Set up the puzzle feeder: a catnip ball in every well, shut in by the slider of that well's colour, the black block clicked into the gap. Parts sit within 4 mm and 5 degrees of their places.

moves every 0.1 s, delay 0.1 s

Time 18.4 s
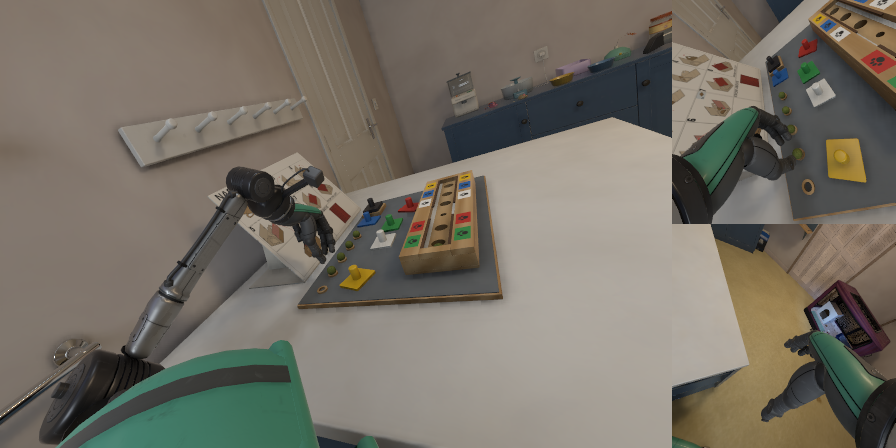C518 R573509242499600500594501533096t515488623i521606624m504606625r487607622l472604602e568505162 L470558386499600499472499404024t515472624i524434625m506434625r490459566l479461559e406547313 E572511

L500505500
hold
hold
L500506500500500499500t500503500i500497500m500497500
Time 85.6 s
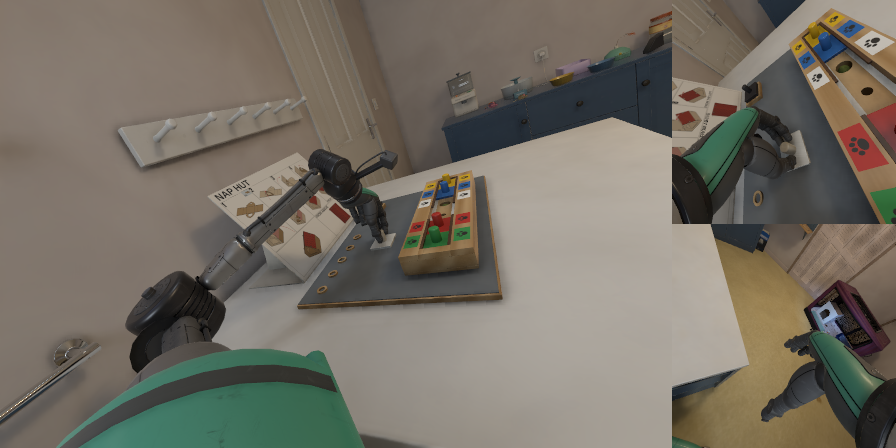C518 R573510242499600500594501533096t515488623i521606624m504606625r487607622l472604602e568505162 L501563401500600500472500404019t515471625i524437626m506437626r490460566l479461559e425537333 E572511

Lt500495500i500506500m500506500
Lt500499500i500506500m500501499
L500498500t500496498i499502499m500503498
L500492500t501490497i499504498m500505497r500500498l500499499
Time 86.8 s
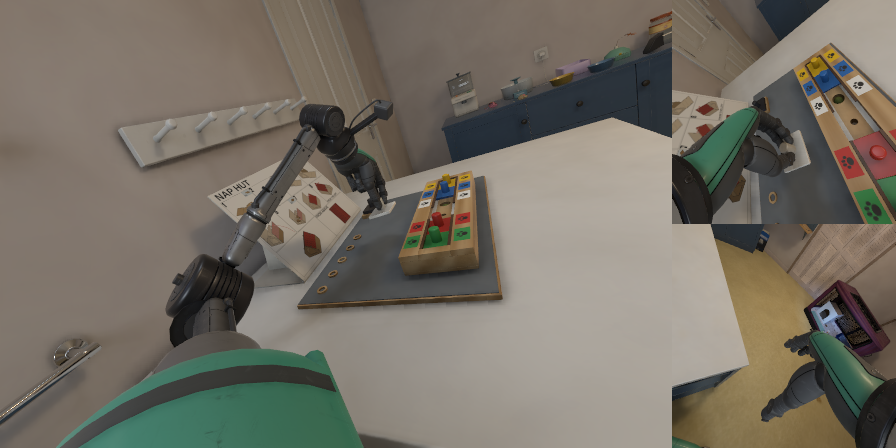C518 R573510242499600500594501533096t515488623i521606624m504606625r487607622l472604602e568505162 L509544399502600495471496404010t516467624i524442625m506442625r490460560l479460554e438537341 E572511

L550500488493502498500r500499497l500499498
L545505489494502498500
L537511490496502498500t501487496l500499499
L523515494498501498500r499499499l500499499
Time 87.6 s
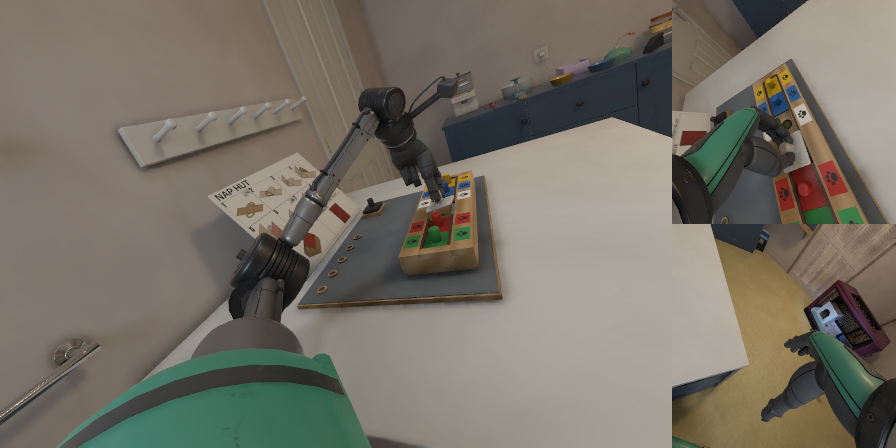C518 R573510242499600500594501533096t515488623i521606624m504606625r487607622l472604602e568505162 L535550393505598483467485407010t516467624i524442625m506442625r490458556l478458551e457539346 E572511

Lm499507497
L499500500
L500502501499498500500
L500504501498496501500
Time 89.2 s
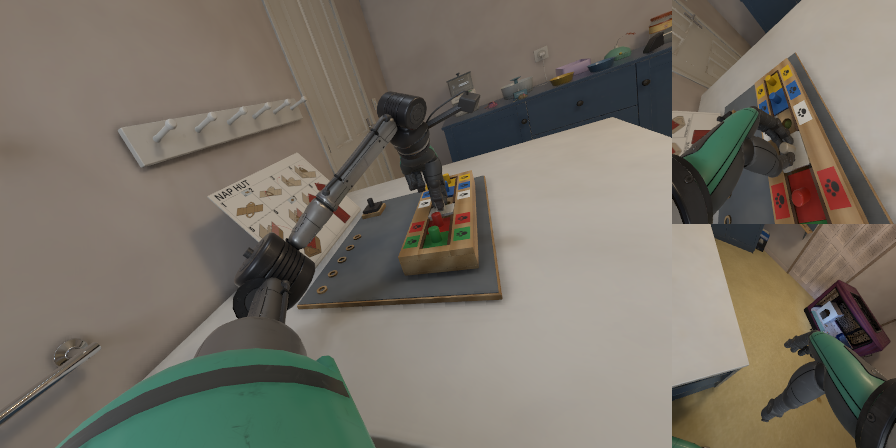C518 R573510242499600500594501533096t515488623i521606624m504606625r487607622l472604602e568505162 L536555394497600493472493404010t515467624i524442625m506442625r490457556l478458551e458540346 E572511

L501501501
Lt501489497
hold
Lt501488497
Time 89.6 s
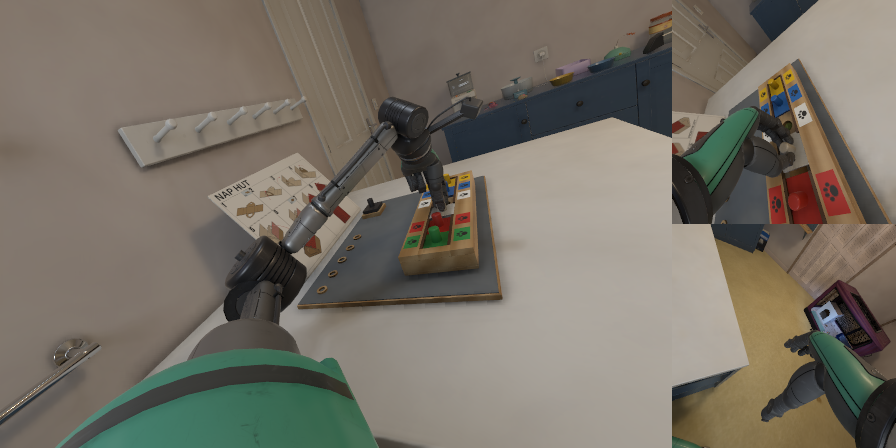C518 R573510242499600500594501533096t515488623i521606624m504606625r487607622l472604602e568505162 L536556395500600499472499404010t515467624i524442625m506442625r490457556l478458551e455540346 E572511

hold
Lt501488496i498506498
Lm500506497
L499500501t501487496
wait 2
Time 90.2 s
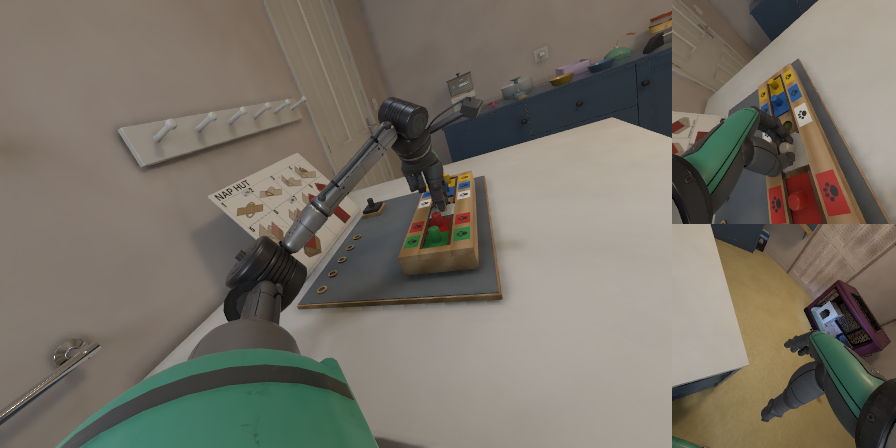C518 R573510242499600500594501533096t515488623i521606624m504606625r487607622l472604602e568505162 L536556395500600499472499404010t515467624i524442625m506442625r490457556l478458551e455540346 E572511

Lm500506498
Lt501486496i499507498
L502500503
L505500510m500507497
L509500518
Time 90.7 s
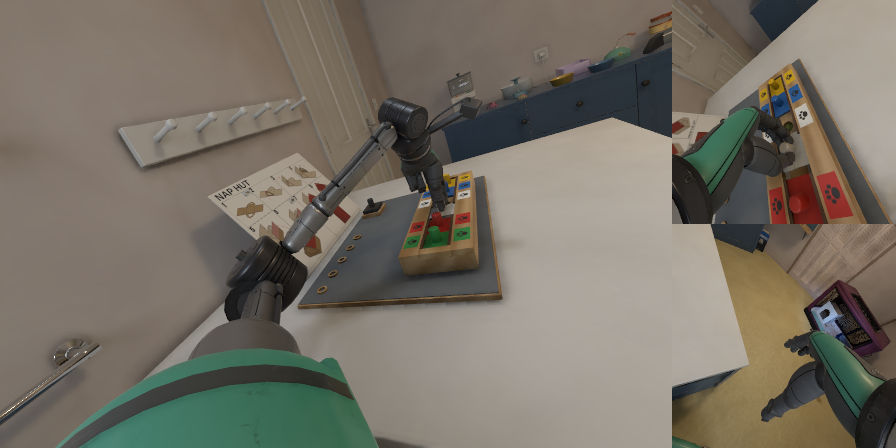C518 R573510242499600500594501533096t515488623i521606624m504606625r487607622l472604602e568505162 L537556397500600499472499404010t515466624i524442625m506442625r490457556l478458551e457541346 E572511

L512500525
L511500525e520499502
L509500519
L505500511
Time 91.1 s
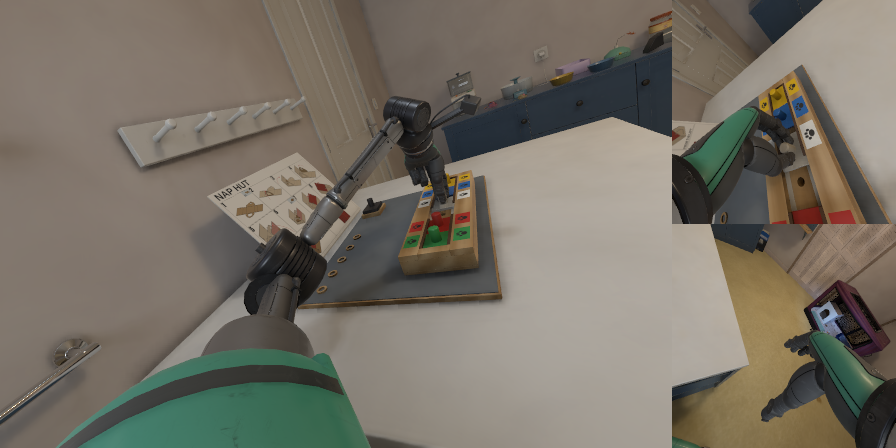C518 R573509242499600500594501533096t515488623i521606624m504606625r487607622l472604602e568505162 L541555405500600498472498404010t515467624i524442625m507442625r490457556l478458551e464541347 E572511

hold
L500500501
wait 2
L500499500t501492498i499503499m500503499
L500498500t501500500i500501500m500501500
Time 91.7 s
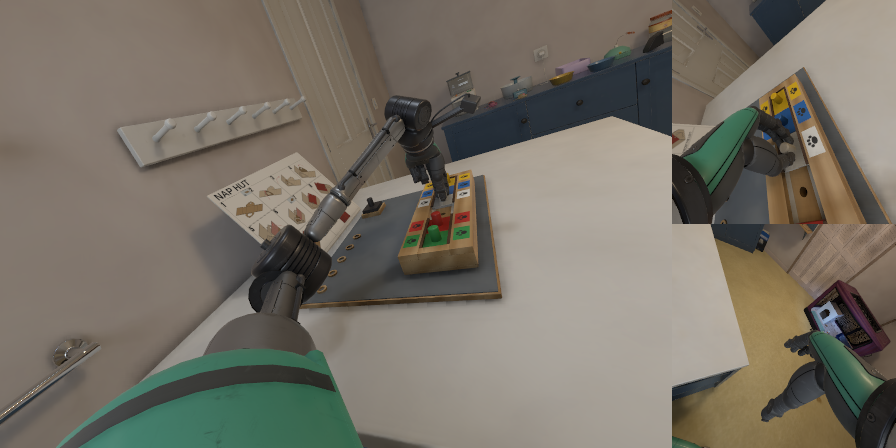C518 R573509242499600500594501533096t515488623i521606624m504606625r487607622l472604602e568505162 L542555407500600498472498404010t516467624i524442625m507442625r490457556l478458551e466540347 E572511

Lt500501500i500499500m500499500
Lt500502500i500498500m500498500
Lt500502500i500498500m500497500
Lt500502500i500497500m500497500
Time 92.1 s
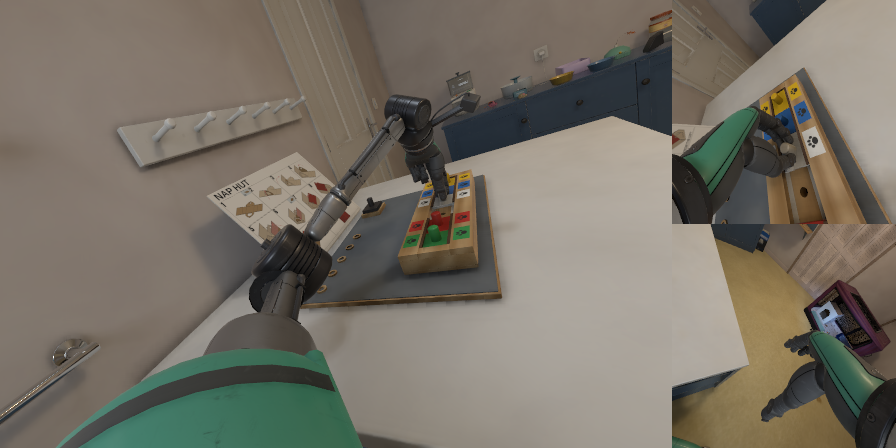C518 R573509242499600500594501533096t515488623i521606624m504606625r487607622l472604602e568505162 L542555407500600498472498404015t516470625i524440626m507440626r490457556l478458551e466540347 E572511

L499497500t500507500i500491500m500491500r500502504l500501503
L499494500t499509500i500488500m500489500
L499487501r500502507l501502506
L497482504501500500500r500500504l500501503
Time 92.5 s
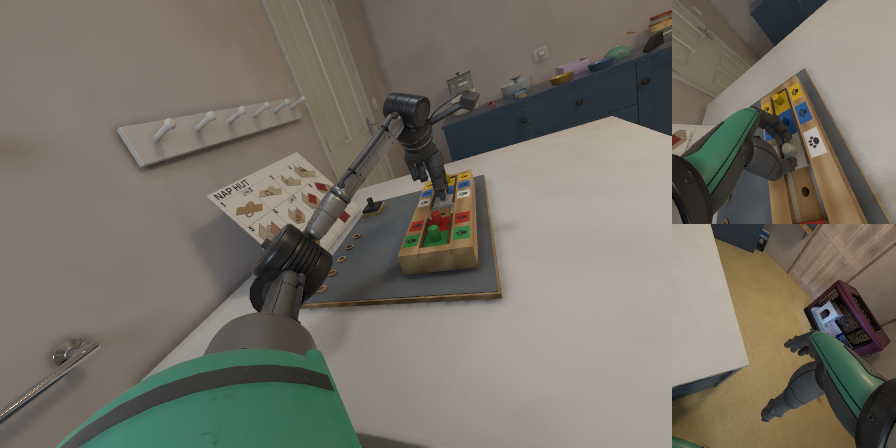C518 R573509242499600500594501533096t515488623i521606624m504606625r487607622l472604602e568505162 L542554407500600498472498404031t515476625i524431626m507430626r490459559l478459554e466540347 E572511

L489481514503499499500i499499500r500500504l500500503
L480484526504498499500r500500502l500500502
L472490537506497499500r500500502
L468497542507497499500r500500502
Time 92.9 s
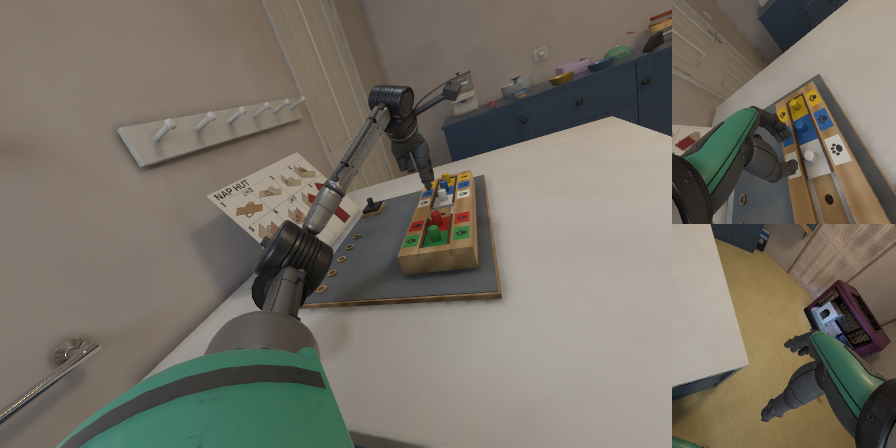C518 R573509242499600500594501533096t515488623i521606624m504606625r487607622l472604602e568505162 L536547415501600502474502404036t515479625i523428626m507428626r490459564l478460558e467539347 E572511

L466500544508496498500l501500501
L466500544509496498500r500501501
L467500543510496498500r500501501
L467500543510495498500l500501501
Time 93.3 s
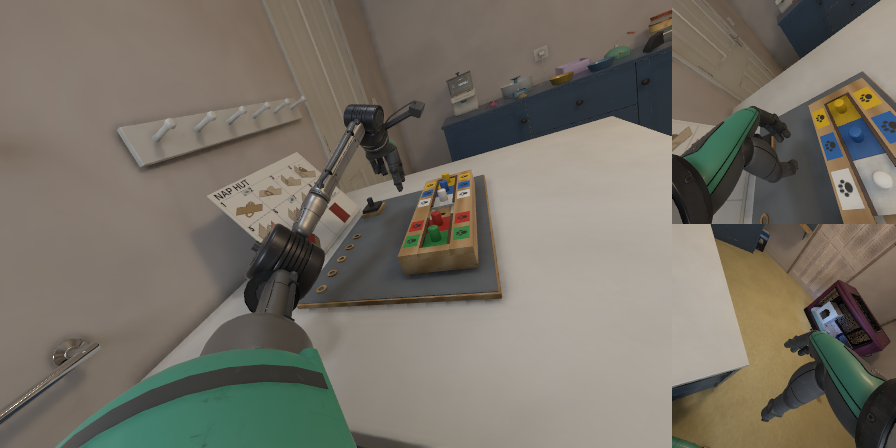C518 R573509242499600500594501533096t515488623i521606624m504606625r487607622l472604602e568505162 L523547433503599513479514403036t515479625i523428626m507428626r490459565l479460559e464539347 E572511

L466500543509495498500
L467501543509496498500
L470505541508497499500
L474510536507497499500
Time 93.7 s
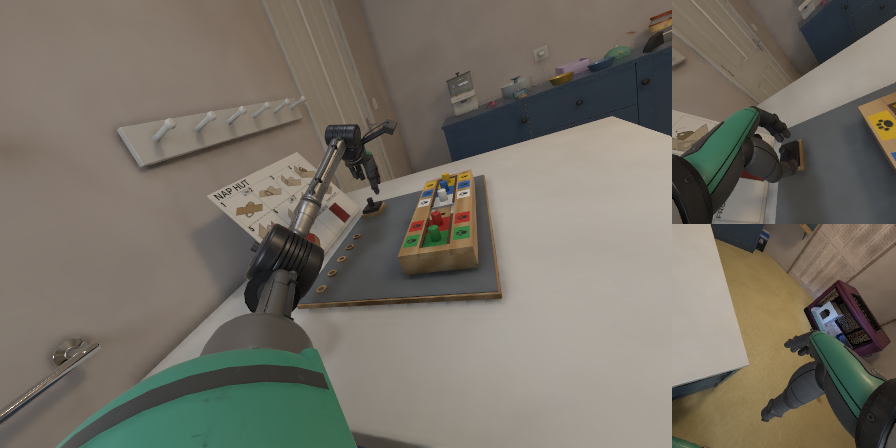C518 R573509242499600500594501533096t515488623i521606624m504606625r487607622l472604602e568505162 L509547451504597525485526404036t515479625i523428626m507428626r490460566l478461560e464538347 E572511

L483514524505498499500
L491515511
L497510503
L500504501
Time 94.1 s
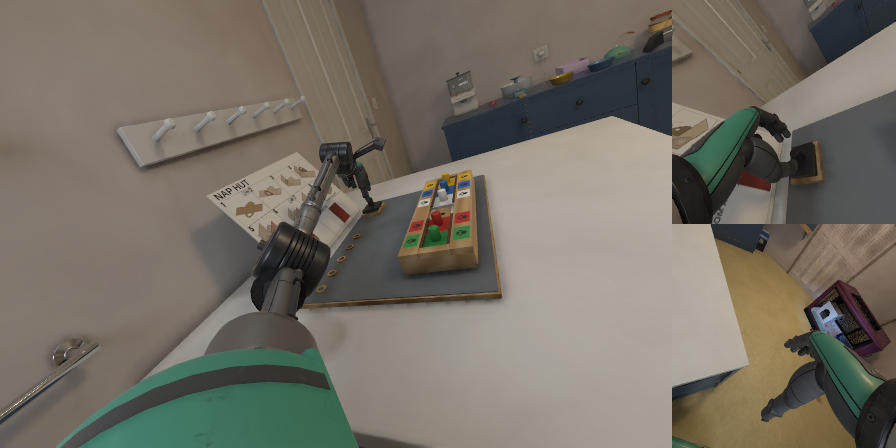C518 R573509242499600500594501533096t515488623i521606624m504606625r487607622l472604602e568505162 L503553459504595530488530406036t515479625i523428626m507428626r490460566l478461560e466539347 E572511

hold
hold
L500506499501499500500t500496500i500504500m500504500
L501513499t500493500i500506500m500506500
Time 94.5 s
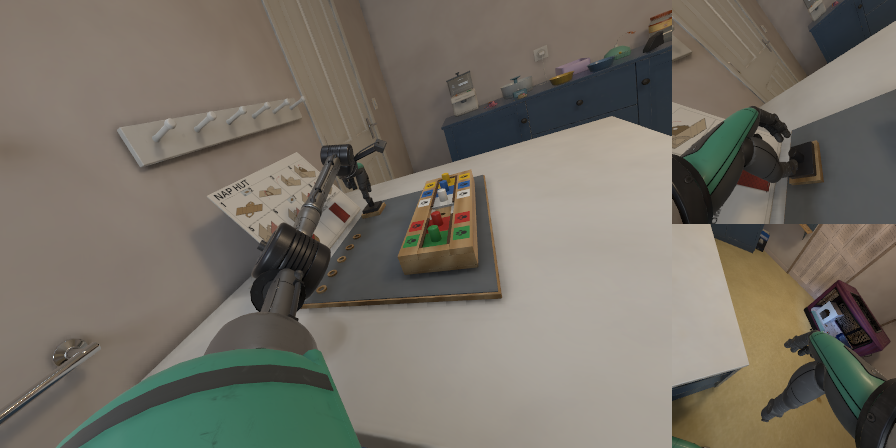C518 R573509242499600500594501533096t515488623i521606624m504606625r487607622l472604602e568505162 L503553460504595531488531406036t515479625i523428626m507428626r490460566l478461560e466539347 E572511

L500515500
L501512500t500494500i500506500m500506500
Lt500494500i500506500m500506500
L500502499t500495500i500506500m500506500
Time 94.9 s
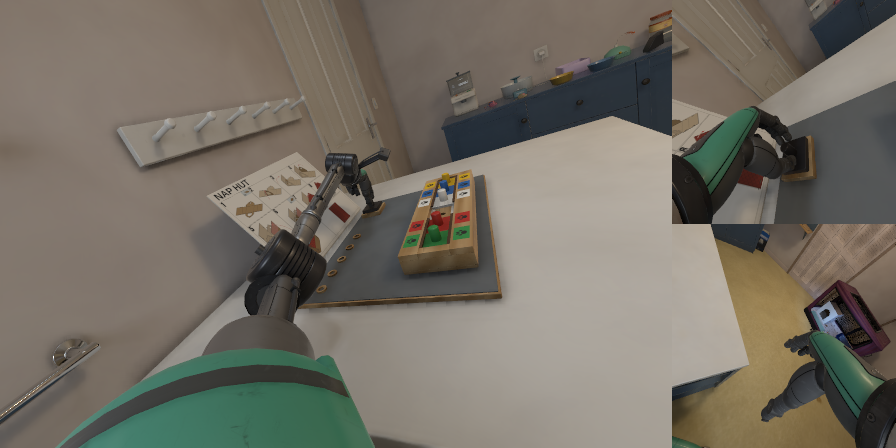C518 R573509242499600500594501533096t515488623i521606624m504606625r487607622l472604602e568505162 L503558459504595532489532406021t515471625i523435626m507435626r490460566l478461560e463541347 E572511

Lt500495500i500506500m500506500
Lt500495500i500506500
Lt500496499i500503499m499503499
L500500501t501487495i499506497m499507496r500500498l500499498
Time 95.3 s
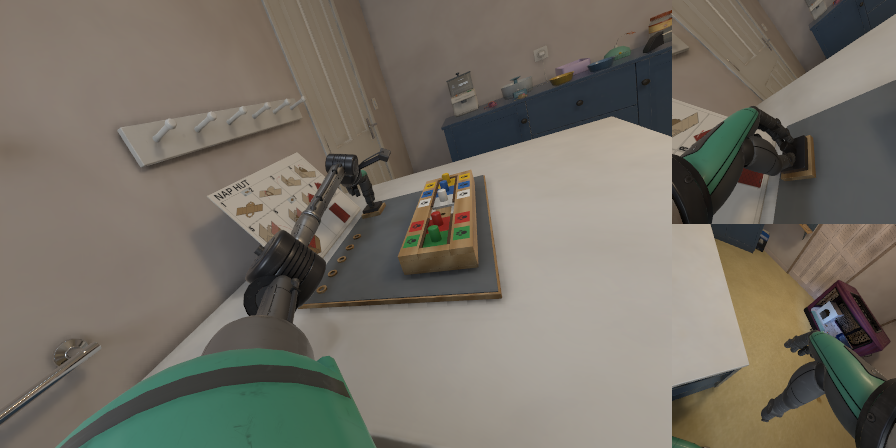C518 R573509242499600500594501533096t515488623i521606624m504606625r487607622l472604602e568505162 L503559459504595531489532406013t515468625i524440626m507439627r490460566l478461560e463541347 E572511

L500495501t502480492i498509496m499510494r500500497l501500497
L500489500t503478492i498510496m500510495l501499497
L499485499t502479492m500510496r500500497l501499497e502493500
L499485499r500500497
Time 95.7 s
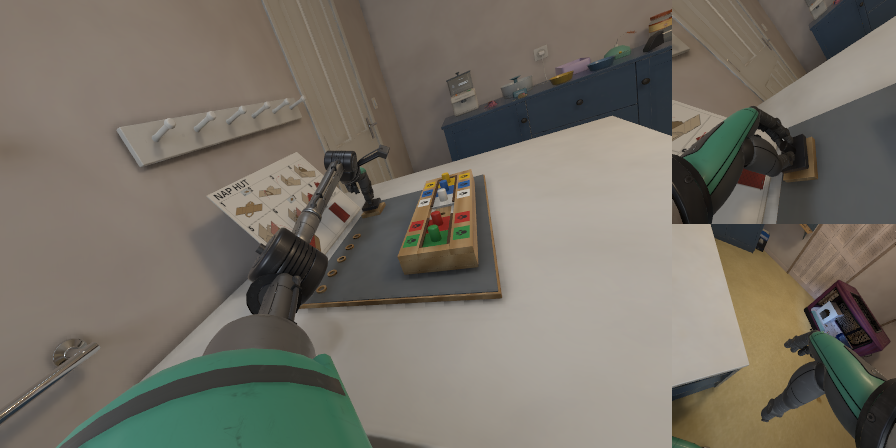C518 R573509242499600500594501533096t515488623i521606624m504606625r487607622l472604602e568505162 L503556459504595531489531406010t515466624i524441625m506441625r490460563l479461557e464541347 E572511

L499490500l500500498
Lr500500497l500500498
hold
Lr500499497l500499498
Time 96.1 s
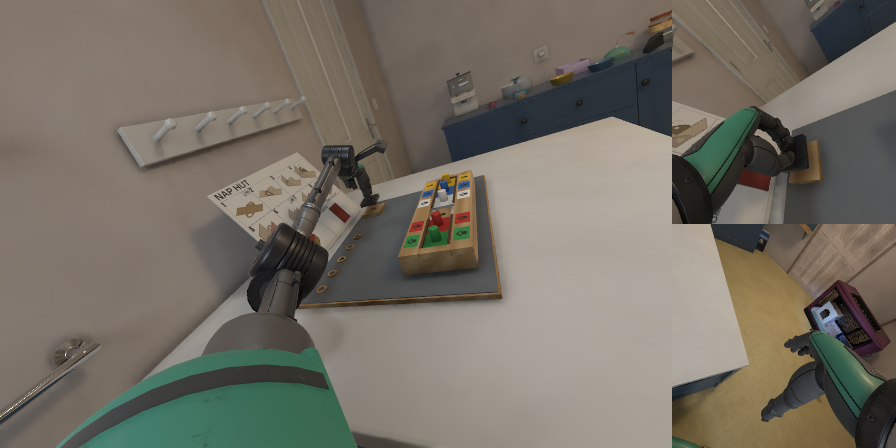C518 R573509242499600500594501533096t515488623i521606624m504606625r487607622l472604602e568505162 L503554459504595531489531406010t515466624i524441625m507440625r490460560l479460554e465539347 E572511

L500499499
hold
L500494500i498510496r499499498l500499498
L500485500
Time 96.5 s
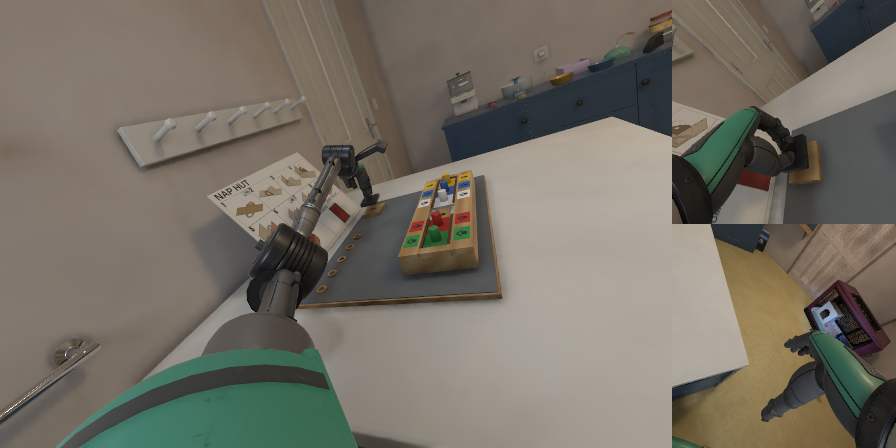C518 R573509242499600500594501533096t515488623i521606624m504606625r487607622l472604602e568505162 L503553459504595531488532406010t515466624i524441625m507440625r490459558l479459552e465539347 E572511

L503475495
L506469487i498510497r500498499
L512473475499501499500
L517484462498501498500
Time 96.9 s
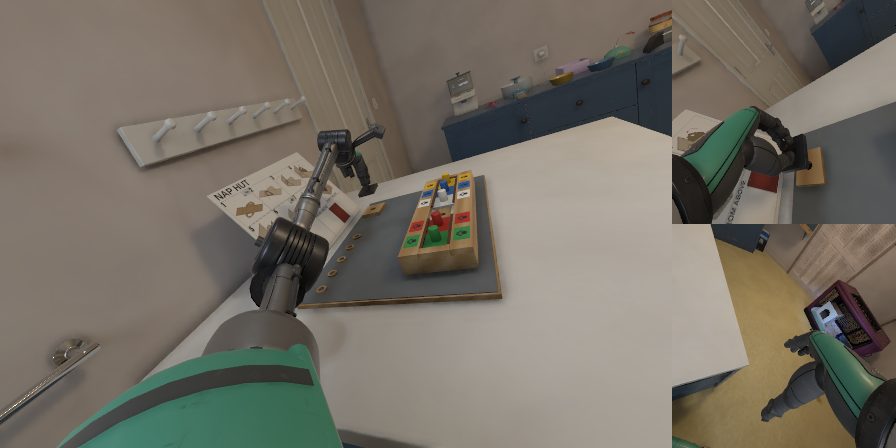C518 R573509242499600500594501533096t515488623i521606624m504606625r487607622l472604602e568505162 L505543456504595531488531406010t515466624i524441625m507440625r490458556l478458551e467537347 E572511

L522495452497501498500
L524500447497501498500
L525501446496502498500
L525501447496502498500
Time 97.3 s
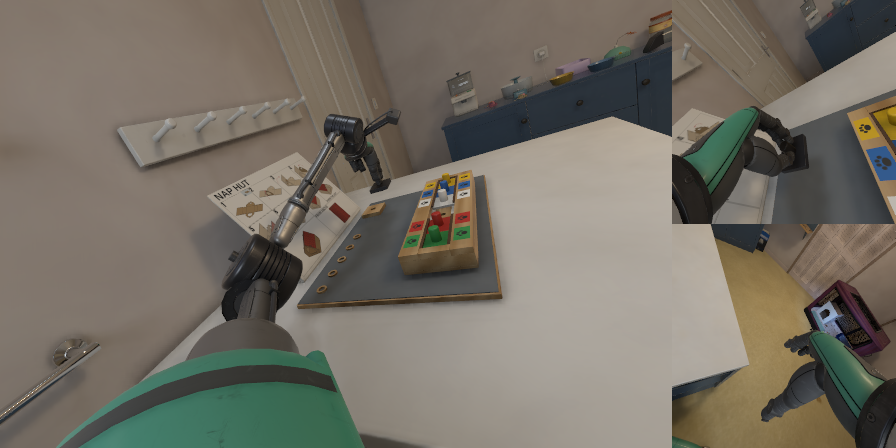C518 R573509242499600500594501533096t515488623i521606624m504606625r487607622l472604602e568505162 L514541437507596529488529405010t515466624i524441625m507440625r490457556l478458551e455539346 E572511

L525501447495502498500
L524500447495502498500
L525500447496502498500
L525500447496502498500
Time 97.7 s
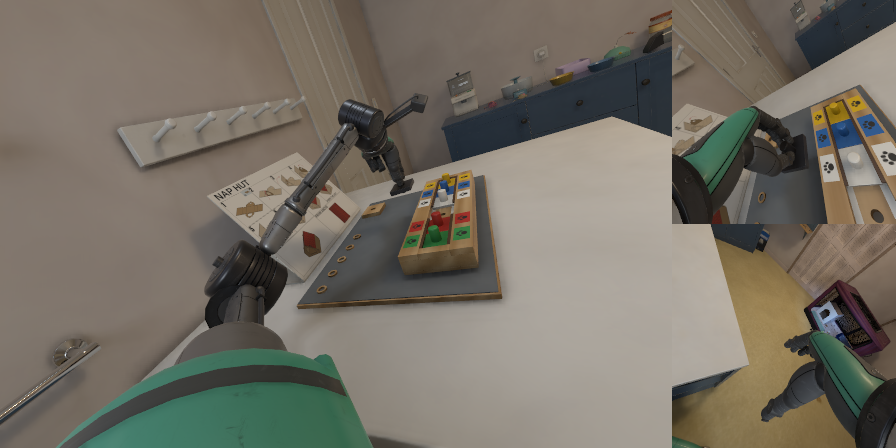C518 R573509242499600500594501533096t515488623i521606624m504606625r487607622l472604602e568505162 L524541415510597524486525404010t515466624i524441625m507440625r490457556l478458551e448538344 E572511

L523504450496502498500
L521509455
L516516466497501499500
L509520481
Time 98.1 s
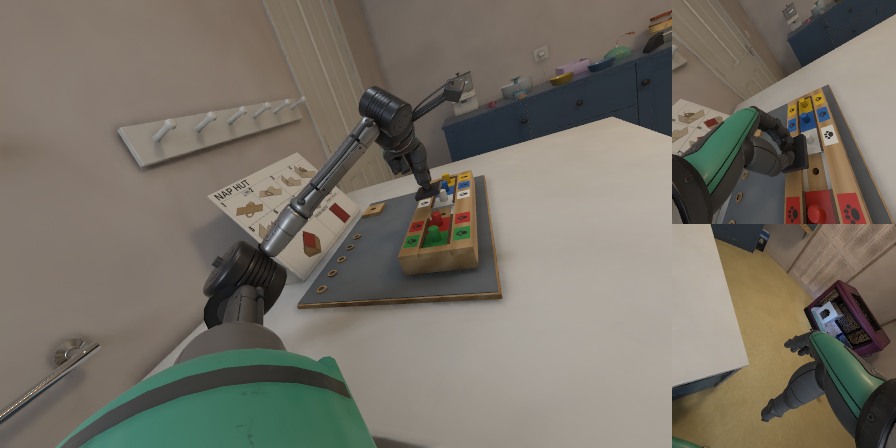C518 R573509242499600500594501533096t515488623i521606624m504606625r487607622l472604602e568505162 L534543396513597521485523404010t515466624i524441625m507440625r490457556l478458551e448538344 E572511

L503517493
hold
hold
hold
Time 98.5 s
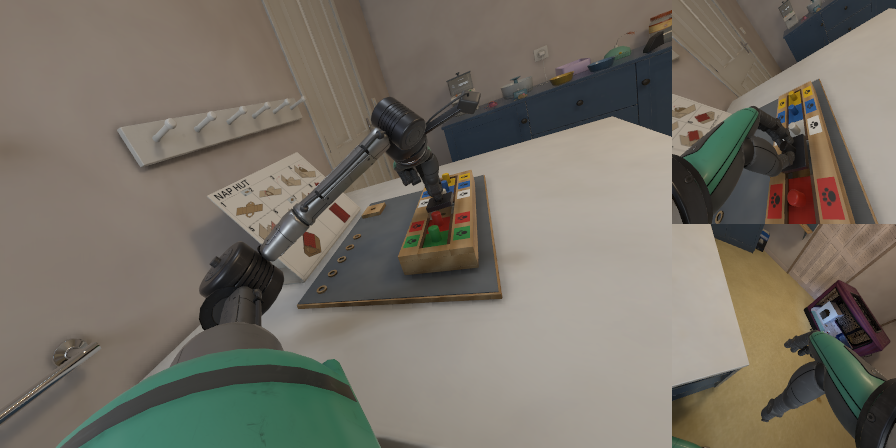C518 R573509242499600500594501533096t515488623i521606624m504606625r487607622l472604602e568505162 L535549393513597519484521403010t515466624i524441625m507440625r490457556l478458551e447538344 E572511

L499503500
L498507500499500500500
L498507500
L499505500
L498502500
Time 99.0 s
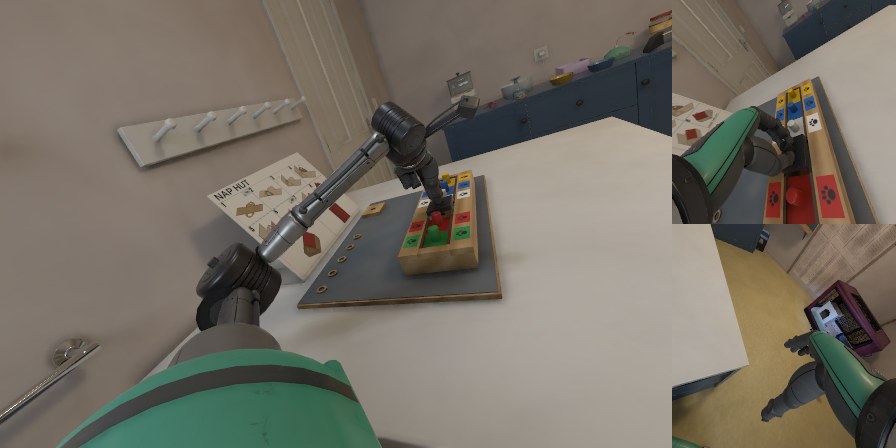C518 R573509242499600500594501533096t515488623i521606624m504606625r487607622l472604602e568505162 L535551393513597518484520403010t515466624i524441625m507440625r490457556l478458551e446538343 E572511

L497501501
L500500500502500504500
L502502498504500508500
L504503498504500508500t500480492
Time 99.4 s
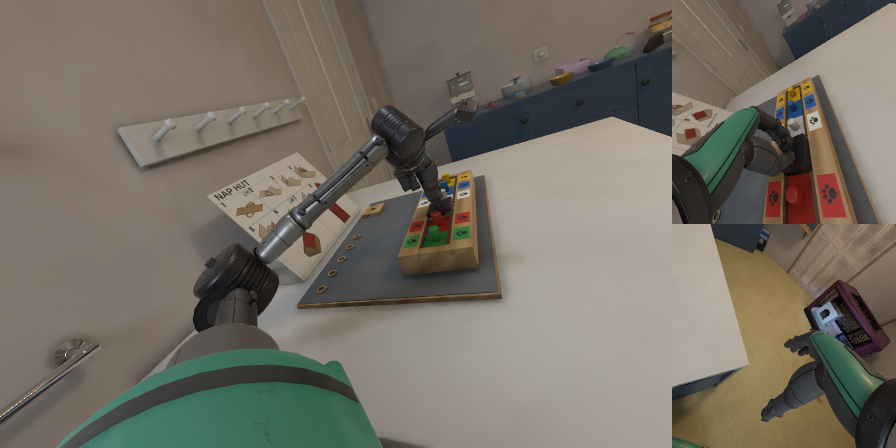C518 R573509242499600500594501533096t515488623i521606624m504606625r487607622l472604602e568505162 L535552393510598519484521404010t516466624i524441625m507441625r490457556l478458551e447539344 E572511

L503503498503500506500
L502505499
L500507500
L500505500
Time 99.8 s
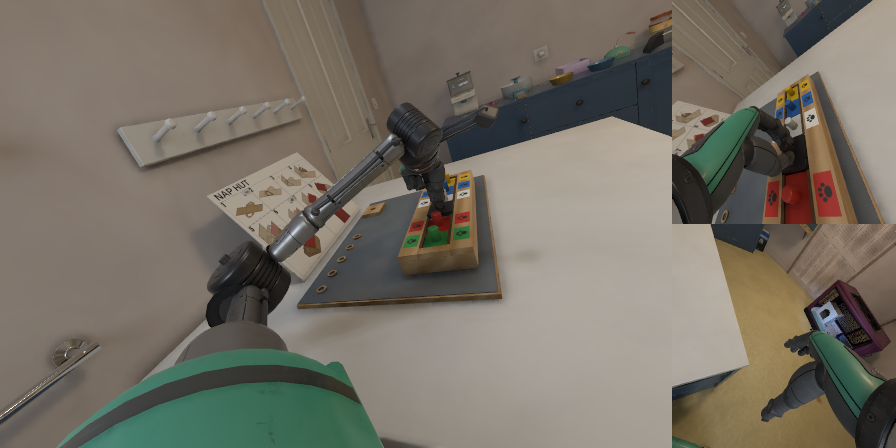C518 R573509242499600500594501533096t515488623i521606624m504606625r487607622l472604602e568505162 L535554392503597523482523404010t515466624i524442625m507441625r490457556l478458551e449539345 E572511

hold
L500502500500500501500
hold
hold
